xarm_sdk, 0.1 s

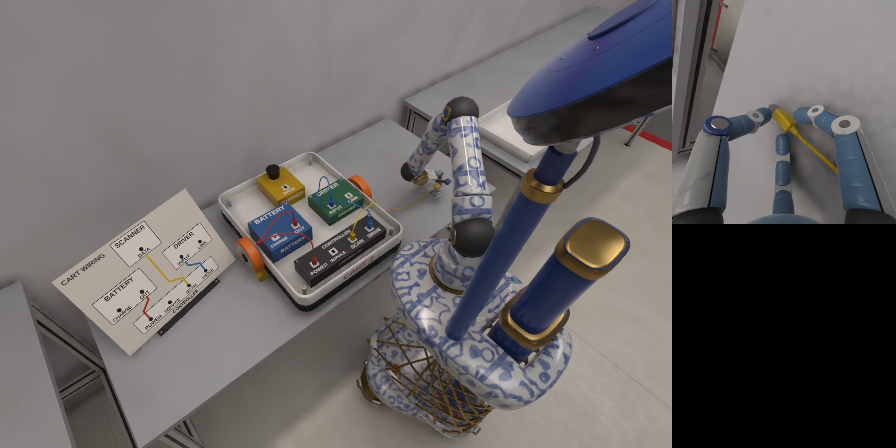R 415 -355 759, -3 -71 -70, 2 70 -71, 31, tips 0 -25 147, 20 10 146, -20 10 145. Base. Camera -183 661 1824, 50 -41 -76, -63 -78 1
arm.set_servo_cartesian([414.7, -355.1, 758.9, -134.7, -0.2, 178.0])
arm.set_gripper_position(183)
arm.move_thumb(0.0, -24.6, 146.8)
arm.move_index(20.3, 10.0, 145.6)
arm.move_middle(-20.5, 9.9, 145.4)
base.move(0.0, 0.0, 0.0)

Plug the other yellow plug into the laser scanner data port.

arm.set_servo_cartesian([414.7, -355.3, 757.7, -134.8, -0.3, 178.1])
arm.set_gripper_position(230)
arm.move_thumb(0.0, -25.1, 146.9)
arm.move_index(22.6, 15.3, 147.6)
arm.move_middle(-24.0, 16.4, 147.4)
